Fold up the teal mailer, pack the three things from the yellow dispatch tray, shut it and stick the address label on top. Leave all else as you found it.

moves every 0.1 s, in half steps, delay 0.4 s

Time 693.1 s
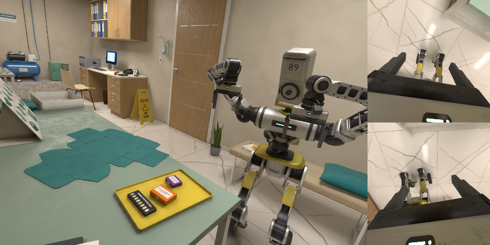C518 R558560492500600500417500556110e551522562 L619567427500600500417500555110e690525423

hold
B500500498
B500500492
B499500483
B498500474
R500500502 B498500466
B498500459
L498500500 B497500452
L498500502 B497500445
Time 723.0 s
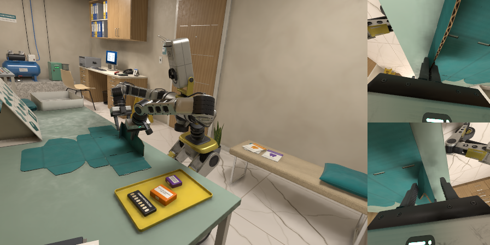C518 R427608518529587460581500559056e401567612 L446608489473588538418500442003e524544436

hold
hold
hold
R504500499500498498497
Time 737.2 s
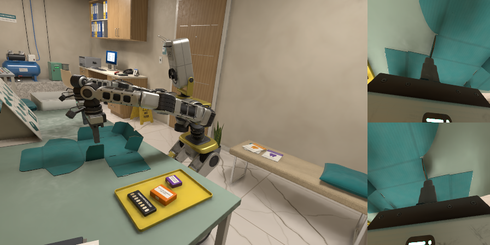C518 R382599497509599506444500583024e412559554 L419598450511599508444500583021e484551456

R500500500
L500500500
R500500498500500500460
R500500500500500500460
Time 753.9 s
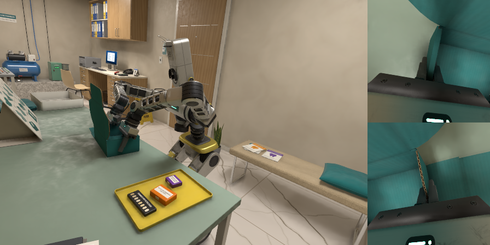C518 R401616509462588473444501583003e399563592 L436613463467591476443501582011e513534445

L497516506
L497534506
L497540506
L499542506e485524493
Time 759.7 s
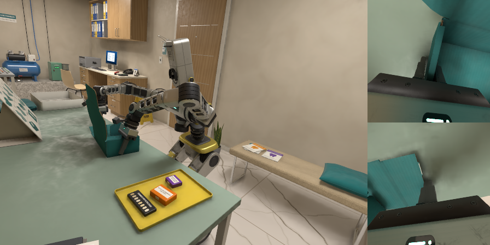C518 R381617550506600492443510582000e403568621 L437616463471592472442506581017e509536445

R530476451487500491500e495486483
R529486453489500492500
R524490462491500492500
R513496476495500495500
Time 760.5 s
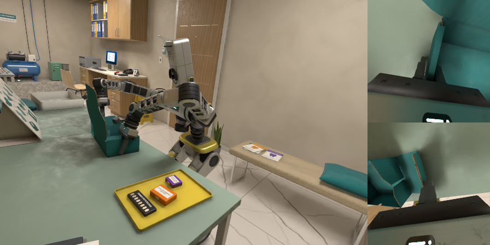C518 R390603537516596477445529579000e402564617 L437616463471592473442506581017e509536445

R496512499496500497540
R493532505489500494540
R490546508485500491540
R492544509487500491523
R498530502488500490500
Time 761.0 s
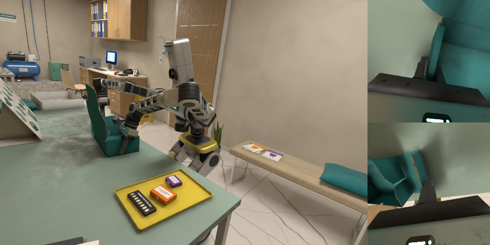C518 R390603537517596476446529579000e402565618 L437616463471592472442506581017e509536445

R506512489482500486500
R512498478477500483500
R515492474473500481500
R518490469470500478500
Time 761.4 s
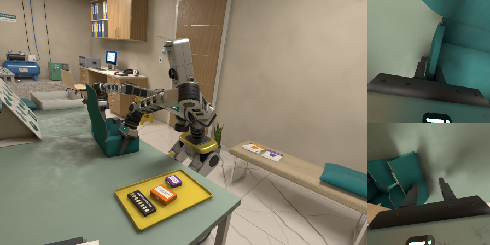C518 R389611539522592467448540575050e404570623 L437616463471592473442506581017e509536445

R526490458462500472500
R530484451461500472500
R532472449469502480500
R532462447484502489500e493500484
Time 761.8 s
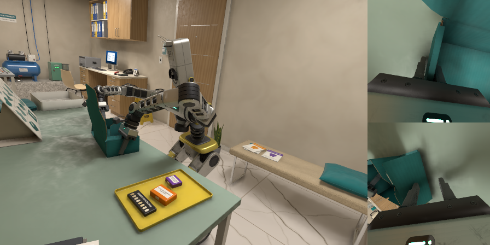C518 R392611535534580451454560566050e405574626 L437616463471592473442506581017e509536445

R534454448e487482473
R535458446507498505500
R538474442524498515500
R532496447541502532500
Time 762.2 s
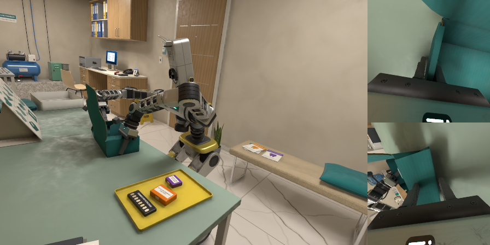C518 R399605525545559433466581549050e405577625 L437616463471592472442506581017e509536445

R519514463553504555500
R504528478556506570500
R492540486553512575500e506420405
R485546493539514571500e512436417
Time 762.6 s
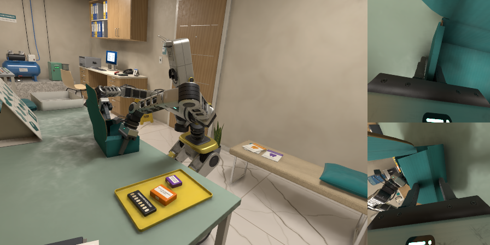C518 R407598513541569441460572557050e401569612 L437616463471592472442506581017e509536445

R482544501522512557500
R478544508507508540500
R479544514497504524500
R483536515494502511500
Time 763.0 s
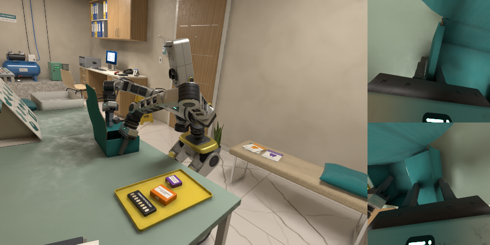C518 R408604509494596473441518579050e401553593 L437616463471592472442506581017e509536445

hold
R495510503
hold
hold
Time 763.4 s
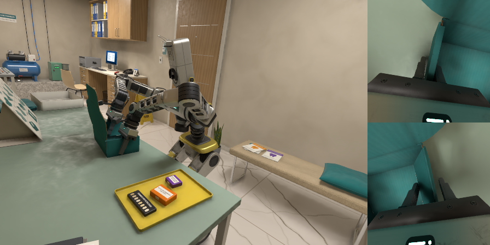C518 R404612511467592477443500582051e401553592 L437616463471592472442506581017e509536445

R496504501502500500460
R496502501502500500460
R496500501500500498460
R493498503502500500486
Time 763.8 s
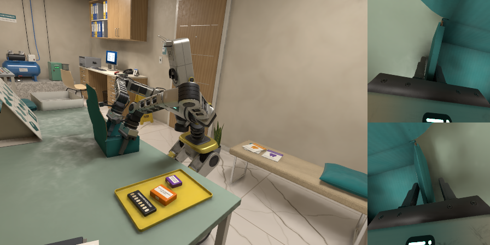C518 R404613511466591476443501582050e401553592 L437616463471592472442506581017e509536445

hold
R496496499500500500500
hold
R496498497500500500497
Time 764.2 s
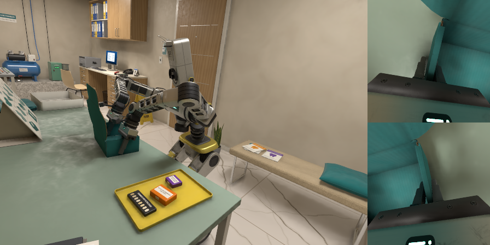C518 R404613511467591476443501582014e401553592 L436616463472592472442507581017e509536445

R496500497500500500497
hold
R498500498
hold
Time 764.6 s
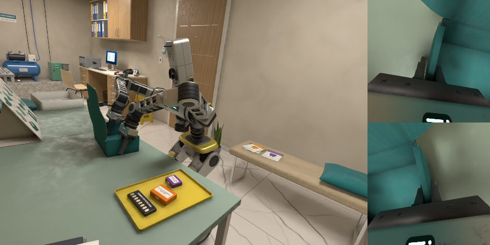C518 R403613512467591477443500582011e401553593 L436616463472592472442507581017e509536445

hold
hold
hold
R501498496
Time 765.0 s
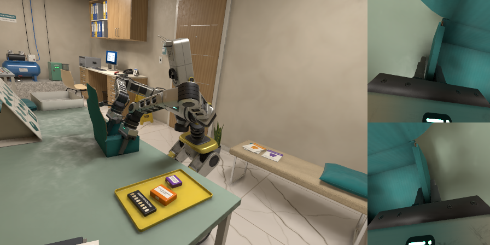C518 R403613512466591477443500582010e401553593 L436616463472592472442507581017e509536445

hold
hold
hold
R501514496
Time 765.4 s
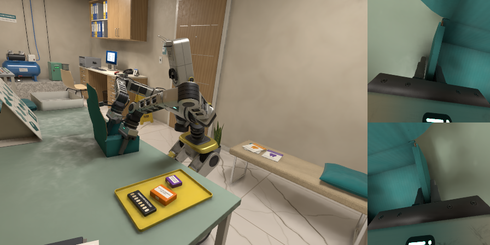C518 R403613512466591477443500582010e401553592 L436616463472592472442507581017e509536445

R501528496
R503536496
R502542498
hold
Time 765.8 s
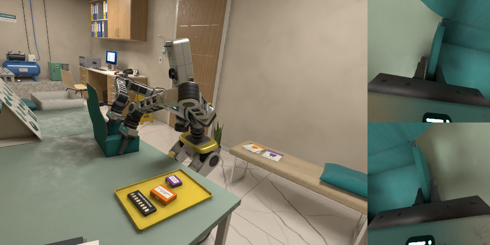C518 R403613512466591477443499582009e401553592 L436616463471592472442506581017e509536445

R502538498
R503536496
hold
hold
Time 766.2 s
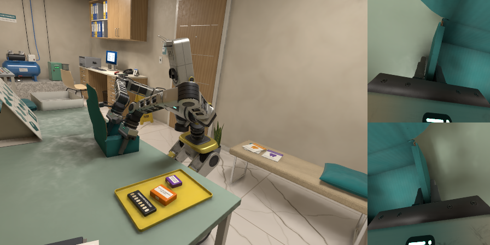C518 R403615512466591477443500582010e401554592 L436616463472592472442507581017e508536445

R500532502507504505507 L501528496
R495530505512506510500 L503530494
R497530504511506508500 L503530494496498501500
hold
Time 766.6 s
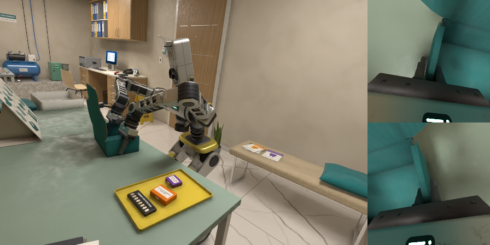C518 R403615512467591477444500583010e401554592 L436616463472592472442507581017e508536445

hold
hold
hold
hold
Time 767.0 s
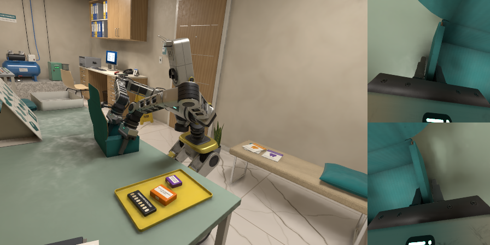C518 R403615513464592483445494583017e401554590 L436616463472592472441507581017e508536445

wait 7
R501512494496500501491 L500512500502502509491
R502500488491496496500 L495500503508506512500
R492498488492498500500 L488496498504504511500
R480498488497500504500 L478498490499502508500
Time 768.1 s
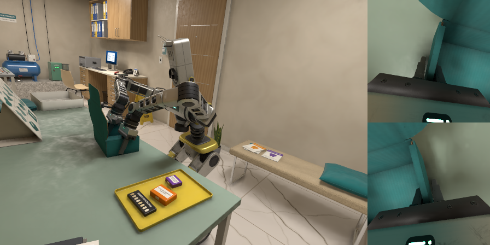C518 R403615513464592482445495584017e401554590 L436616463473592472441507581017e508536445

R467500481e500498490 L464500485
R456502475500500502500e501498486 L455502479
R456502473 L455502479
R461502478 L463502483500500502500
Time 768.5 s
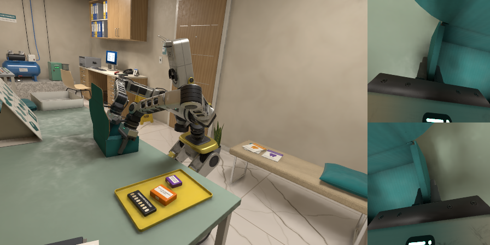C518 R401615510467592477443500582010e401555592 L435615463468592477442500582010e511537443

R478502488 L475502491
R493502495
R498502498498500502500
R500502498
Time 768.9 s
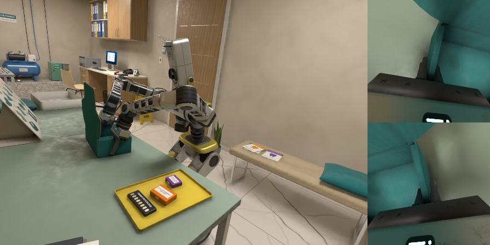C518 R393614506467592477442500582010e401555589 L426615458468592477442500581010e506539444

hold
R500502498500500500508 L498502502500502502508
hold
hold
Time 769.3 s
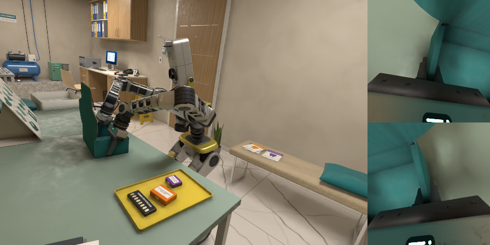C518 R392614505467591477442500582010e401555589 L425615458468592476442500581010e505540445

hold
hold
hold
hold
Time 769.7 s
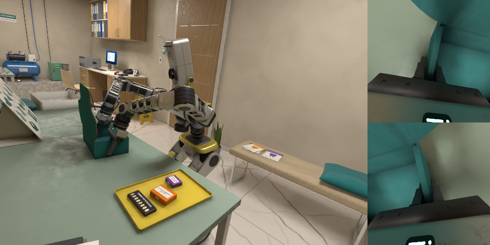C518 R392614505467591477442500582018e401555589 L425615458467591477442500582018e505540444

hold
R502504502
R501504504
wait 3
R500494500 L500492500
R500478500 L502478502500500500500
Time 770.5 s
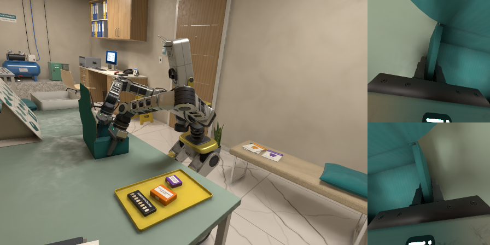C518 R392615505467592477442500582018e401555589 L425615458467591477442500582018e505540444

R507442505503500496500 L507442505503500496500
R516414511506500491500 L516414511506500491500
R518412512509500487500 L518412512509500487500e516468513
R515428509511500486500 L514430511511500486500e506476513
R507456505508500489500 L507456505508500489500
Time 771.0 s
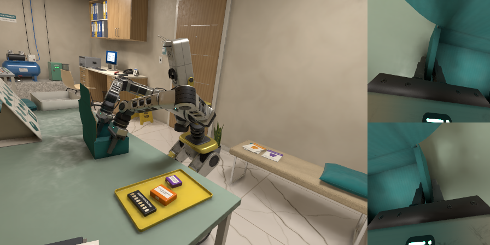C518 R392609506468592478442500582018e401553589 L425609459468592478442500582018e507538445

R504480503 L504480503503500493500
R502494500 L502494500
hold
hold
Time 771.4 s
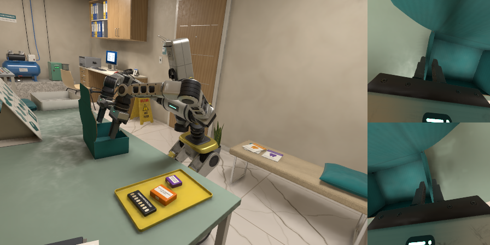C518 R396593508477596484442500582018e403546589 L428593461476596484442499582018e510533447

hold
hold
R500500500500500498500
hold
hold
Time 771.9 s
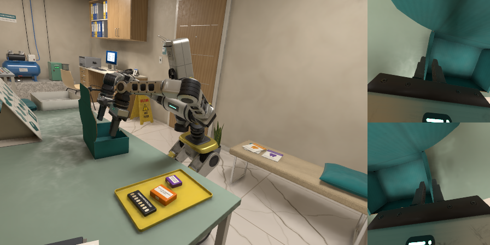C518 R396592508477596484442500582018e404546589 L429593461478596484442500582018e509532447

hold
R493480513493518482523 L543498457506466501540
R487458524486536465500 L583494416512434500540
R487448528482542458500 L601492399514420501540e591504471
R485450528482542458500 L600494401515420499521
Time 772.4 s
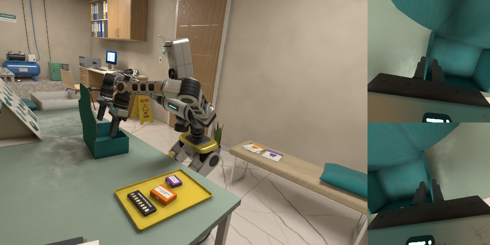C518 R396592508478596484442500582018e404546588 L429593461478596484442500582018e509532447

R483448527482542456500 L600492401515420499500e585530469
R484446521482540456500 L601492399515418499500e579540470
R483448517482540458500 L600494401515418499500e572546475
R477450512482542456500 L598494403515420499500
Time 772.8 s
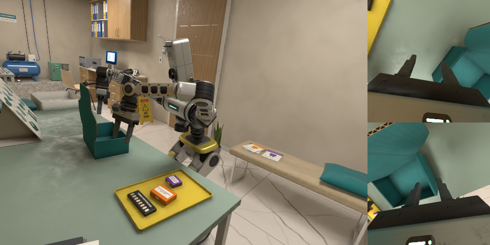C518 R393582514500597475472524593041e403548596 L448591441486598483409494540074e527534441

R475450505485536452500 L598494401515420499500
R473450501487530449500 L598494401515418499500
R472450495490526445500 L595500406515418499500
R469450490490526445500 L586512415513424498500
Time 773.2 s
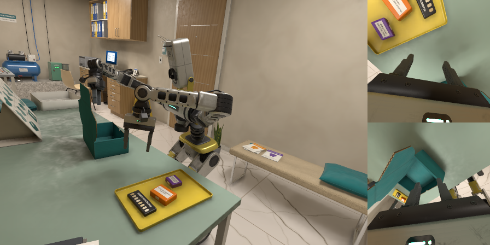C518 R389571518521588458512540591041e403549602 L470590420495599489402493481074e543543436

R467450483488524445500 L561546438509448498500
R465450481488524445500 L535574466502476498500
R463450481489526443500 L515554485500492500500
R465450483490526443500 L503518494500498500500
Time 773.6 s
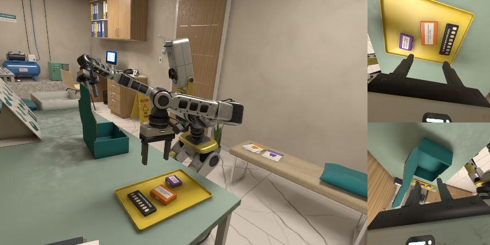C518 R383560517543571444546535581041e402551597 L490590400499600498430498429074e552549435

R472452487490524445500 L498500500
R480460488489522451500
R487474495494516468500
R494488499496508487500
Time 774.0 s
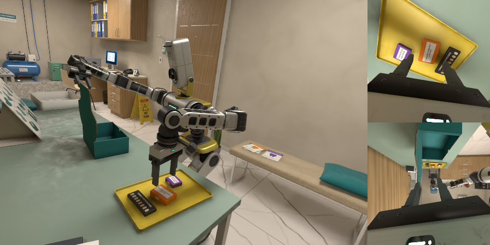C518 R375548513556544430572516568041e402552585 L494600396500600500439500421074e555554434

R498496498498502498500
hold
R500500500
hold
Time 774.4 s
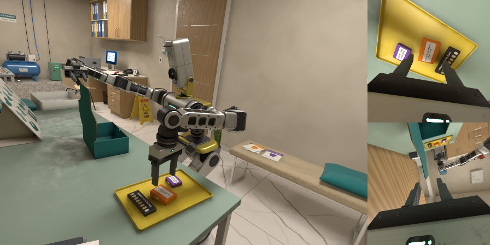C518 R372542511556526422581500558041e401554585 L494600396500600500439500421074e555554434

hold
hold
hold
hold
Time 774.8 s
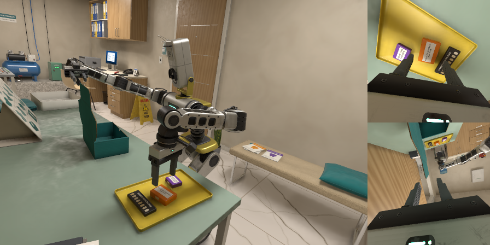C518 R372542511556526422581500558041e401554585 L494600396500600500439500421074e555554434

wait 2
L502526498500502500500
L504554499500504500500e509528496
L506566499500504500500e513534496
L504560499
R500498500 L500548500
L500536500
L500518500
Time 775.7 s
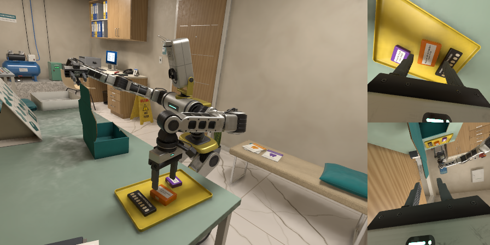C518 R372542511556526422581500558041e402554585 L495608395500600500437500422074e556559433

hold
hold
hold
hold
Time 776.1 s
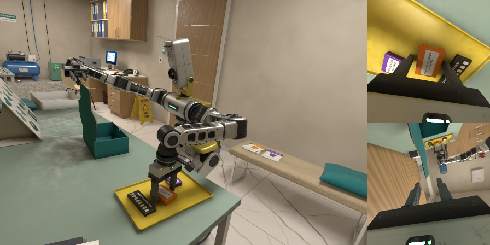C518 R372542511556526422581500558041e402554584 L495617395500600500437500423074e557561433

hold
L500498500
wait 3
L500500500500500500472
hold
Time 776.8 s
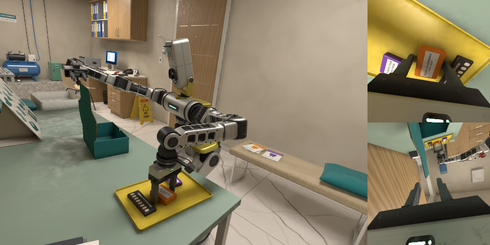C518 R372542511556526422581500558041e402554584 L495617395500600500437500423074e557561433

L498500500
hold
hold
hold
L500454500
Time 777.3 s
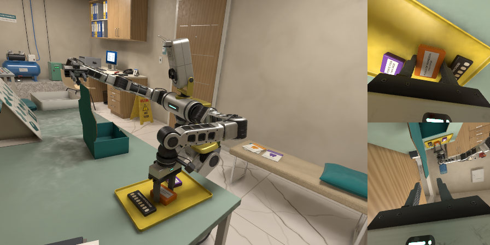C518 R372542511556526422581500558041e402554584 L495617395500600500437500423057e557561433

L498408502500502500500
L487392514500506500500
L472406527500516498500
L451432542500544498500
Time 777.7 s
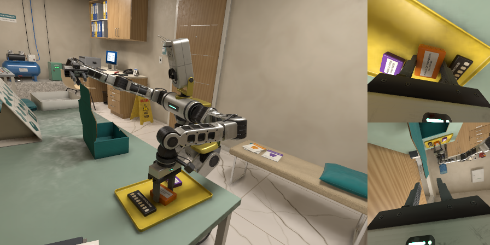C518 R372542511556526422581500558041e402554584 L495614395500600500437500423057e557560433

L436458557500572500500
L423478571500586500500
L414488577500588500500
L409494580500588500500e436476502
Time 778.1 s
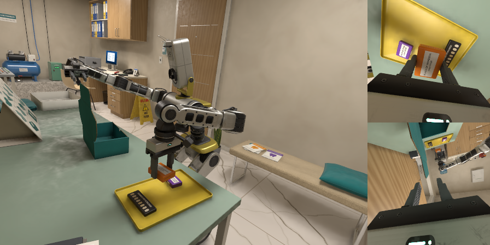C518 R372542511556526422581500558041e402554584 L489593401500600500425500434057e551553433

L409494580500586500500e431474507
L411492581500586500500e427476510
L412492579500586500500e422482514
L412492579502588500500e417488517
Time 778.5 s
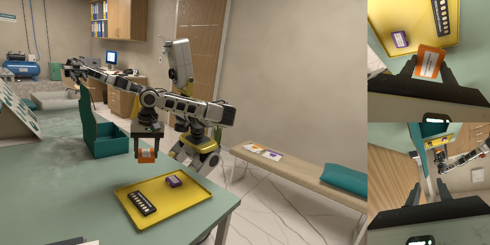C518 R372542511556526422581500558041e402554584 L471590417500600500400500494057e540548433

L409494580502584500500e414490524
L409498582500564502500e413490530
L411502583500540502500e411492538
L411506583500520500500e410496546
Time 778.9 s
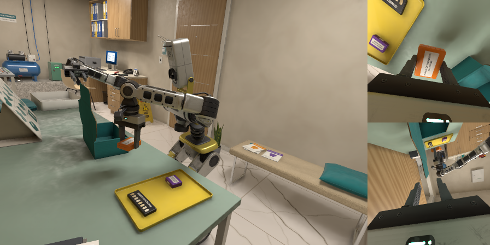C518 R372542511556526422581500558041e402554584 L451588434501600500417501556057e522544436

L411510583e410500554
L413512581
L421510574
L448506547
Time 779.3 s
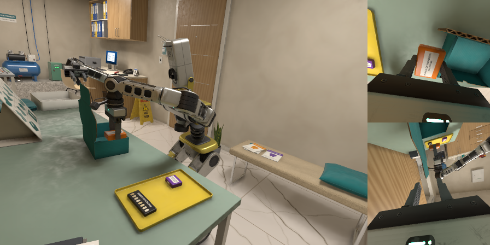C518 R372542511556526422581500558041e402554584 L432589452501600500441500581057e502543445

L478502518
L495500503
L500500500
hold
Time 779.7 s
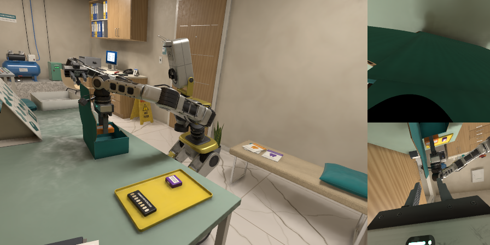C518 R372542511556526422581500558041e402554584 L415591468501600500442501581057e486544457

hold
hold
hold
L500540498
L502582498
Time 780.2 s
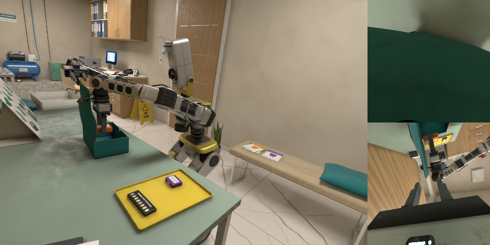C518 R372542511556526422581500558041e402554584 L415591468500600500441500581057e486544457

L502602498
L500596498
L500576500e500528490
L500552500e499516496
L500524500
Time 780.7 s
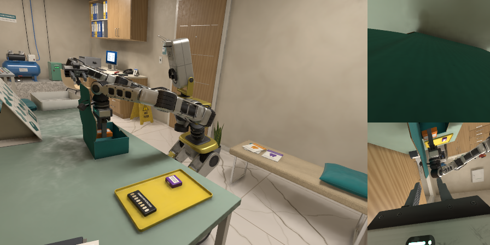C518 R372542511556526422581500558041e402554584 L415602468501600500441501581057e486550454

hold
R500500500
hold
L500500500500500502511
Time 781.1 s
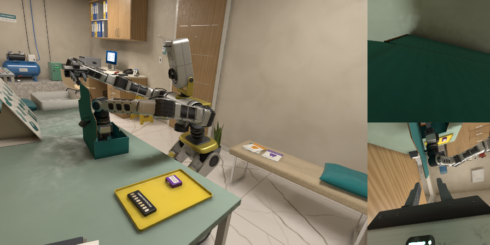C518 R372542511556526422581500558041e402554584 L415617468500600500441500581057e485555452

hold
L500500500500500500500
hold
hold
hold
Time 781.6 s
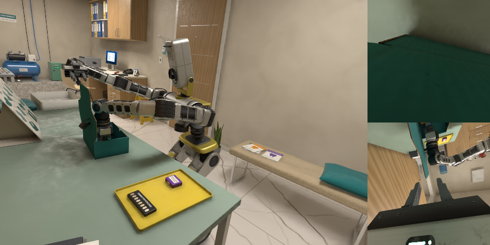C518 R372542511556526422581500558041e402554584 L415617468499600500441500581068e486555452

L500450500
L500400500
L500378502
L505388497
L530412471
